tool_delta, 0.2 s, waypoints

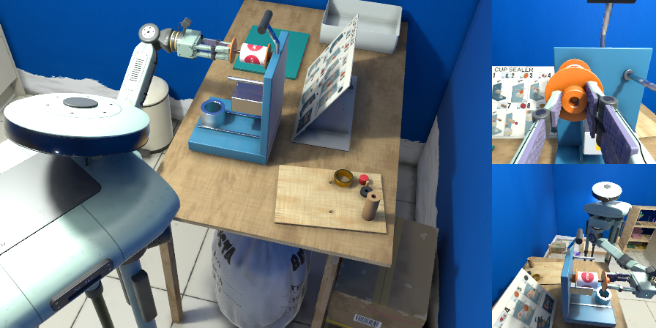R -41 910 1362, 97 0 -24, -24 -1 -97, 30. Base. Camera 1196, 2 72 69, 100 -2 0

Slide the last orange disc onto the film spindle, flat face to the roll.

R500500506500500500495
